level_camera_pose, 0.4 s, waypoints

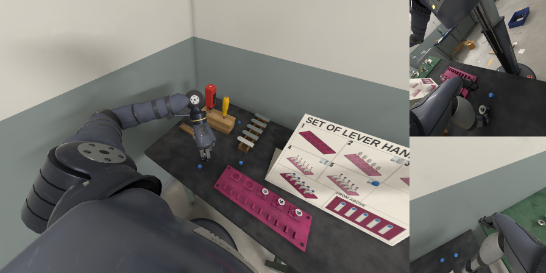R 827 331 37, -25 73 63, 97 17 18, 96, tips 15 -12 123, 21 106 124, 4 106 125, -13 107 122, -28 104 102. L -14 508 310, 0 100 -1, -37 1 93, 53, tips 15 -13 125, 24 -81 126, 6 -81 125, -10 -40 66, -21 -39 59. Base. Head 35 52. Camera 1458, 0 79 61, 100 0 0
R707583259475573563597517518096t500500500i500500500m500500500r500500500l500500500 L496627328500600499463501593053t500500500i500500500m500500500r500500500l500500500 B500500500 E500500

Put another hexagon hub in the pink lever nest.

L500629329500600499459501591053
